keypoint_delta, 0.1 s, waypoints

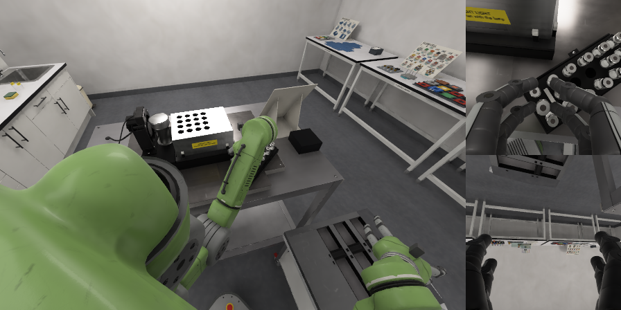R 439 506 154, 69 57 44, -53 0 85, 126, tips 18 -74 147, 18 74 147, -18 74 147, -18 -74 147. L 29 520 494, -17 86 47, 94 0 33, 14, tips 18 15 146, 18 -15 146, -18 -16 147, -18 17 147. Base. Head 42 46. Camera 1684, 0 72 69, 100 0 0

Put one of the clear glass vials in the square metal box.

R498500500502497500501501500t500500500i500500500m500500500r500500500 L469411527479493509489493507t500500500i500500500m500504499r500496499 B500500500 E498500
